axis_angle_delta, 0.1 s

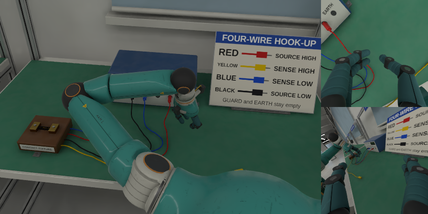R 457 -238 179, 41 91 -9, 84 -41 -37, 126, tips 0 -75 146, 12 74 147, -12 74 147. L 449 197 108, 38 -6 -92, -55 -82 -17, 20, tips 0 20 145, 12 -18 147, -12 -18 147. Base. Camera -344 114 768, 78 18 -60, 24 -97 2

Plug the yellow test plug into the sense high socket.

right position: 0.0 0.0 0.0
left position: -2.3 -5.7 -0.2; rotation: 0.03 0.37 -0.93 10.8; gripper: 2.0; thumb: 0.0 0.0 0.1; index: 0.0 0.1 0.0; middle: 0.0 0.1 0.0
base: 0.0 0.0 0.0
